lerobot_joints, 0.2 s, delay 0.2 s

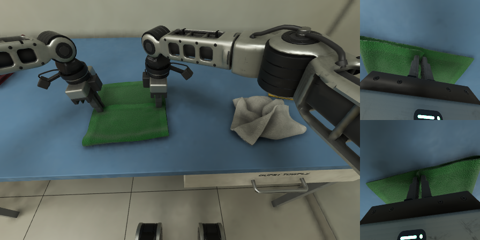R joints 84 -5 -98 52 93 -76 -39, 508 74 820, -1 9 -100, -99 -11 0, 8. L joints 87 51 -102 88 93 -73 -48, 487 271 820, 1 -9 -100, 99 10 0, 8. Torso joints 357. Base. Head 0 52. Camera 115 0 1224, 62 0 -79, 0 -100 0
{"right_j1.pos": 83.7, "right_j2.pos": -5.4, "right_j3.pos": -98.0, "right_j4.pos": 51.8, "right_j5.pos": 92.9, "right_j6.pos": -76.3, "right_j7.pos": -39.0, "right_grip.pos": 7, "left_j1.pos": 87.2, "left_j2.pos": 51.3, "left_j3.pos": -101.6, "left_j4.pos": 88.1, "left_j5.pos": 92.6, "left_j6.pos": -72.9, "left_j7.pos": -47.8, "left_grip.pos": 7, "t1.pos": 357.4, "forward.pos": 0.0, "left.pos": 0.0, "turn_left.pos": 0.0, "pan.pos": 0.1, "tilt.pos": 51.9}

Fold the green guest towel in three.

{"right_j1.pos": 83.7, "right_j2.pos": -5.4, "right_j3.pos": -98.0, "right_j4.pos": 52.1, "right_j5.pos": 92.9, "right_j6.pos": -76.2, "right_j7.pos": -38.8, "right_grip.pos": 5, "left_j1.pos": 87.1, "left_j2.pos": 51.3, "left_j3.pos": -101.6, "left_j4.pos": 88.2, "left_j5.pos": 92.5, "left_j6.pos": -72.7, "left_j7.pos": -47.8, "left_grip.pos": 0, "t1.pos": 357.2, "forward.pos": 0.0, "left.pos": 0.0, "turn_left.pos": 0.0, "pan.pos": 0.1, "tilt.pos": 51.9}
